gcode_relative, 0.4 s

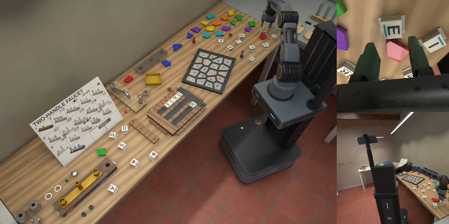R -195 -553 72, 1 -1 -100, -79 62 -1, 45. Base. Camera 1080 772 1419, -20 -54 -82, -93 37 -1

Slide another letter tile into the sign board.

G91 G1 X-1.3 Y-0.9 Z-12.4 A0.1 B-0.1 C-1.5 S44.9
